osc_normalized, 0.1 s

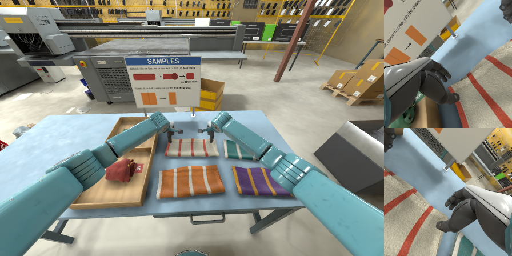R 651 -106 859, 0 0 -100, 100 0 0, 46, tips 15 16 125, 21 77 125, 4 77 125. L 652 117 858, 0 0 -100, -100 0 0, 46, tips 15 -16 125, 21 -77 125, 4 -77 125. Base. Head 0 42. Camera 147 0 1383, 74 0 -67, 0 -100 0

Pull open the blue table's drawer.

[-0.009, 0.000, 0.076, 0.000, 0.000, 0.000, 0.04, 0.000, 0.000, 0.000, 0.000, 0.000, 0.000, 0.000, 0.000, 0.000, -0.009, 0.000, 0.078, 0.000, 0.000, 0.000, 0.04, 0.000, 0.000, 0.000, 0.000, 0.000, 0.000, 0.000, 0.000, 0.000, 0.000, 0.000, 0.000, 0.000, 0.000]
